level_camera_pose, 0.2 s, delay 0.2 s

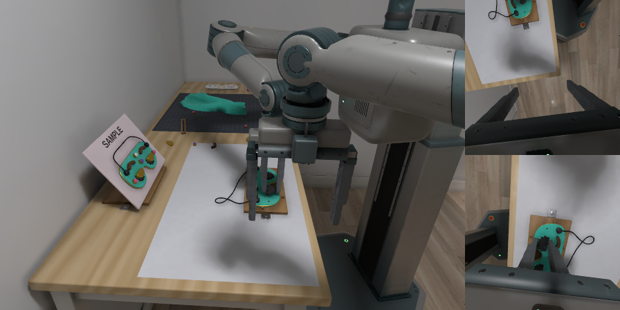R 107 474 711, 0 100 0, -100 0 7, 28. L 104 334 419, 0 100 0, 100 0 -9, 128. Base. Camera 516, 0 47 88, 100 0 0
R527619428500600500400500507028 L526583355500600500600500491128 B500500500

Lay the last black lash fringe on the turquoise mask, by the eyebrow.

R527620428500600500400500505000
